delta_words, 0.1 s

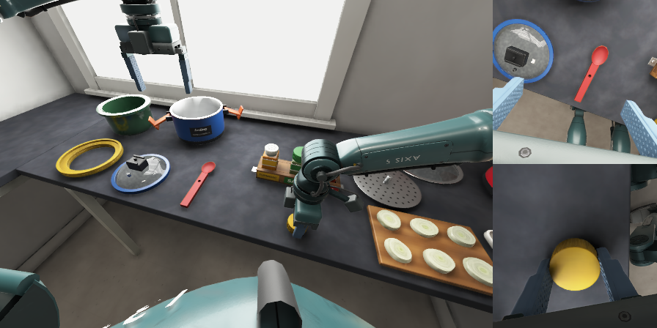R 130 422 242, 0 100 0, -20 0 -98, 49. L -199 160 455, 0 100 1, 99 1 -12, 110. Base. Camera 440, 0 67 74, 100 0 0

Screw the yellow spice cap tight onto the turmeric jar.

R left 1 up 7 tipaway 0 close 6 L right 0 B500500500
